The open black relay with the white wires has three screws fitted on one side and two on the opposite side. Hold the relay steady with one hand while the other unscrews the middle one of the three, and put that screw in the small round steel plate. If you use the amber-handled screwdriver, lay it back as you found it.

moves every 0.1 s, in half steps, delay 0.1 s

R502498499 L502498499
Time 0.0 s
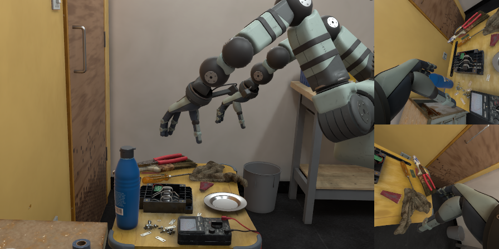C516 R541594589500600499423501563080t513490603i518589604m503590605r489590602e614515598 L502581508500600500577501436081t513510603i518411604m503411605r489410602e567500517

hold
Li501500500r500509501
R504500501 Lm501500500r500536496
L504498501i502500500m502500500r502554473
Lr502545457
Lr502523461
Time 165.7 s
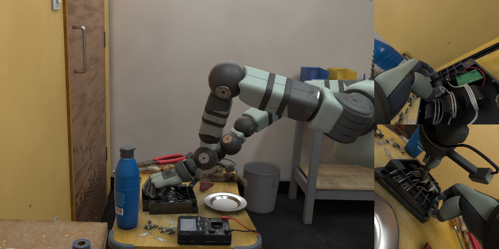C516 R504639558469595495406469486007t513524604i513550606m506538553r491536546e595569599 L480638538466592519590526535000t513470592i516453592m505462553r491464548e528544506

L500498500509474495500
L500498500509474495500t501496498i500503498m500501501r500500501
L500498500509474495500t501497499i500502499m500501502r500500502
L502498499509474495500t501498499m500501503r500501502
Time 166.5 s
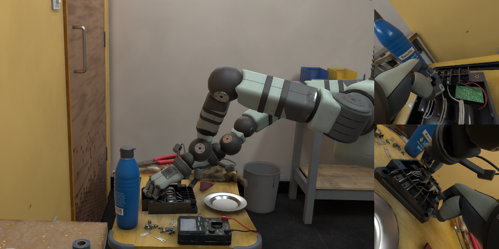C516 R504639558469595495406469486007t513524604i513550606m506538553r491536546e595569599 L480638538466592519572513568000t515467589i516455591m505463556r491465550e528547511

hold
Lt500499500i500501500
hold
hold
Lt500498500
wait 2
Lt500501500i500499500m500500502r500500501
Lt500505500i499495500m500501503r500501504
Lt500507501i499494501m500501504r500501504
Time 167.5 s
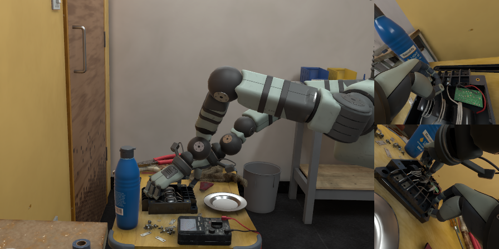C516 R504639557469595495406469486007t513524604i513550606m506538553r491536546e595569599 L480638538466592519569511571000t514465590i516455591m506463557r491465551e528547512

Li499493501r500501504
Rt505521493i504478490 Lt501507502i499492502
Lt501508502m500499501
Lt502508502i499491502m500499501
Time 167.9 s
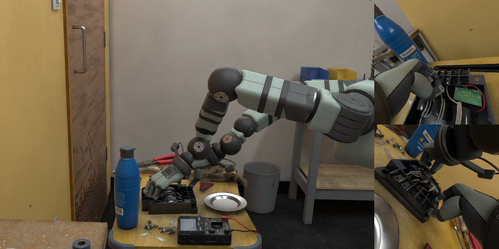C516 R504639557469595495406469486007t513525604i513550606m506538553r491536546e595569599 L480638538466592519569511571000t513468589i516453590m506465561r491466555e528548512

Li498491503
Lt501505502
Lt500498500i500502500r500500499
Lt500495498i501506498m500500498r500500497
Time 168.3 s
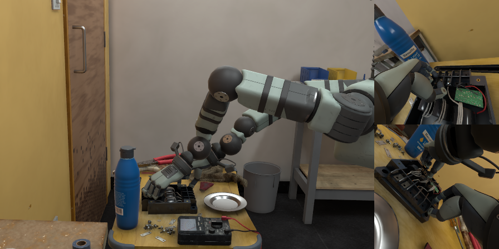C516 R504639558469595495406469486007t514524604i514550606m506538553r491536546e595569599 L480637538466592519569511571008t515475590i515446592m506464562r491466556e528547512

Lt500494498m500500497
hold
Lt500499500i500501500m500500497r500500498
Li500499501r500500498
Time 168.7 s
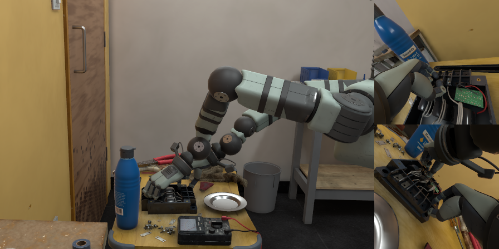C516 R504639558469595495406469486007t514524604i514550606m506538553r491536546e595569599 L480638538466592519569511571000t515470589i516451590m506464558r491466553e528547512

L502496501t499503502i499497502m500500501r500499500
Lt499502501r500500504
L502498499i499497502m500500505
hold
Lm500500502
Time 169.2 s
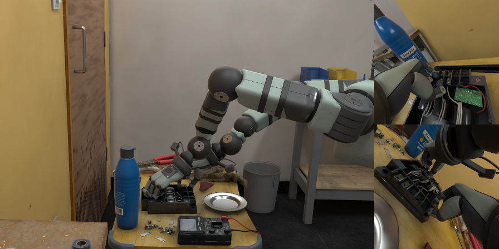C516 R504639558469595495406469486007t514524604i514550606m506538553r491536546e595569599 L480638538466592519569511571003t515472590i515449591m506464560r491466555e528547512

R502498499 L502498499i499498502m500500501
hold
hold
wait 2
L502492499t500502500i499497501
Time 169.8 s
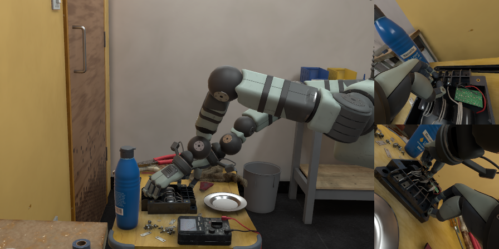C516 R504639557469595495406469486007t514524604i514550606m506538553r491536546e595569599 L480637538466592519569511571003t514472590i515449592m506464562r491466556e528547512

L502484499500502500500t500505501i499493501
L501480502499512502500i499495500
L499482502497522503500t500503500i500498499
L498486501495528504500
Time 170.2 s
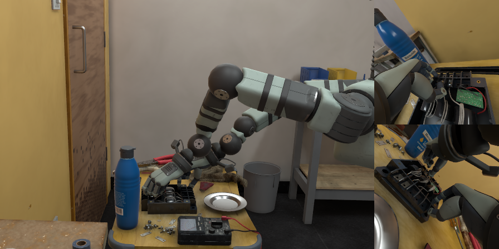C516 R504639557469595495406469486007t514524604i514550606m506538553r491536546e595569599 L480635538467592519571511569009t514476591i514443593m506464562r491466556e529545510

L500494500495530504500
L502498499493530504500
L502498499493530504500
L502498501493530504500
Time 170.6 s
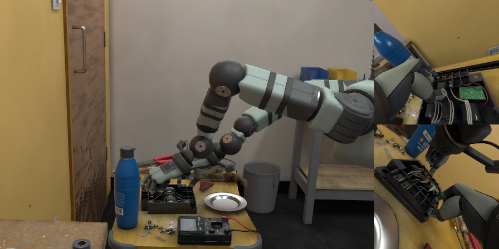C516 R504639557469595495406469486007t514524604i514550606m506538553r491536546e595569599 L479634538469592522584516552010t514477590i514444592m506464562r491466556e529542504

L502498499491528505500
L502498499491528507500
L500498500491530507500
L502496499489530505500
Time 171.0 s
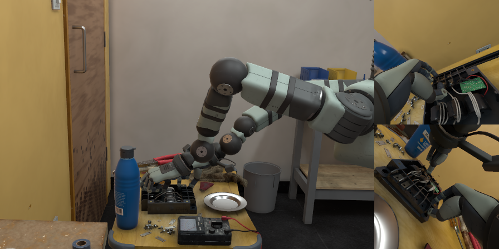C516 R504639557469595495406469486007t514524604i514550606m506538553r491536546e595569599 L479634538470593523592522533010t514477590i514444592m506464562r491466556e529541499

L502498499487530506500
L504502501487530506500
L506506498489528505500
L506504498492518502500
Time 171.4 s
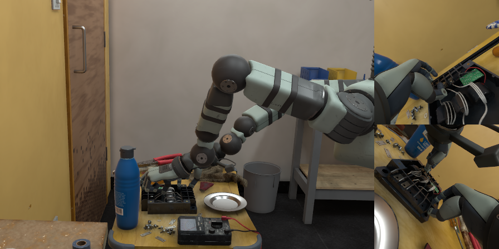C516 R504639557469595495406469486007t514524604i514550606m506538553r491536546e595569599 L479634538471593521596528510010t514477590i514444592m506464562r491466556e530538495

hold
hold
hold
L496510499
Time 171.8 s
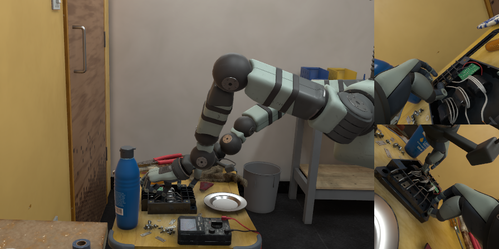C516 R504639557469595495406469486007t514524604i514550606m506538553r491536546e595569599 L480635538471594520596529501010t514477590i514444592m506464562r491466556e530537494

L491520498
L489516499
L490504503
Rt503522492 L494498510
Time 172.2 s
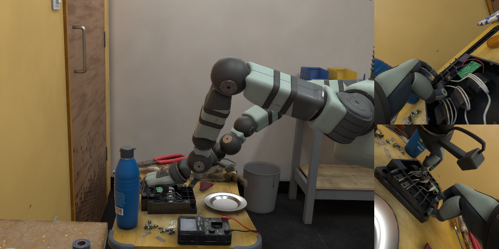C516 R504639557469595495406469486007t514524604i514550606m506538553r491536546e595569599 L478638538471594520596529502010t514477590i514444592m506464562r491466556e529540495

L498498515
L508496512
L515492502
L512494490
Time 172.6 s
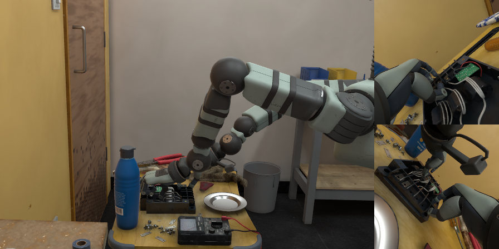C516 R504639557469595495406469486007t514524604i514550606m506538553r491536546e595569599 L478638540472594520596529501010t514477590i514444592m506464562r491466556e529540496

L502502485
L495504489
L493502498
L494498510
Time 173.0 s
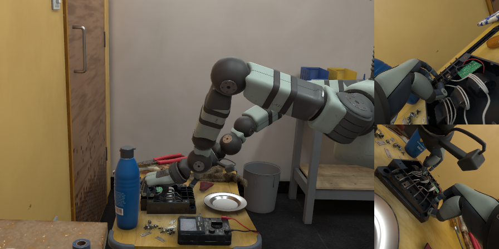C516 R504639557469595496406469486007t514524604i514550606m506538553r491536546e595569599 L478638538472594520596529502010t514476590i514444592m506464562r491466556e529540495

L500498515
L509494510e498504501
L516490500
L516490491
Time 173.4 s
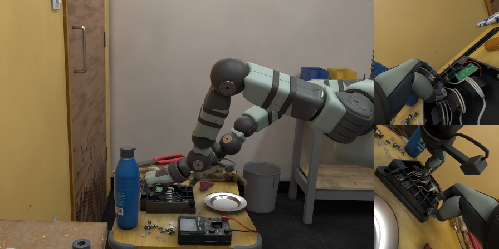C516 R504639557469595495406469486007t514524604i514550606m506538553r491536546e595569599 L478637539471594520596529502010t514477590i514444592m506464562r491466556e529540496

L511492489
hold
L503496495t500501501
hold
